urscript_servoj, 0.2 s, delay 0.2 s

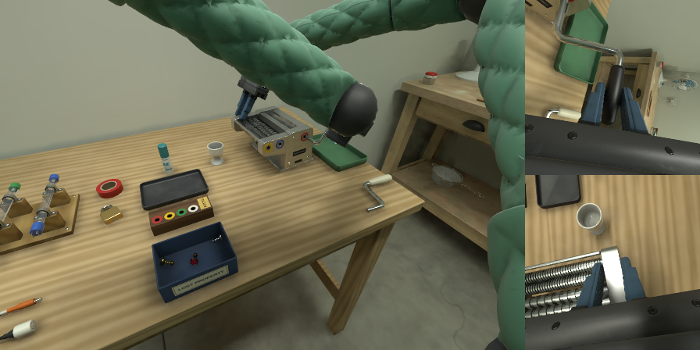R joints -54 146 43 84 -26 64 -83, 870 -193 129, -11 49 -86, 97 22 0, 24. L joints 130 -7 -112 109 -134 47 -1, 607 -412 177, 64 -58 -50, 12 -57 81, 22. Torso joints 525. Camera 146 -32 439, 76 -24 -60, -31 -95 0
servoj([-0.9509, 2.5506, 0.7537, 1.4744, -0.4472, 1.1088, -1.4422]) # right
rq_move(200) # right
servoj([2.2603, -0.1196, -1.9517, 1.9085, -2.3353, 0.8215, -0.0111]) # left
rq_move(205) # left
set_torso([0.525])

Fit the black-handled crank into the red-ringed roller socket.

servoj([-0.9513, 2.5510, 0.7535, 1.4742, -0.4474, 1.1077, -1.4419]) # right
rq_move(254) # right
servoj([2.2548, -0.1125, -1.9581, 1.9007, -2.3392, 0.8122, -0.0213]) # left
rq_move(254) # left
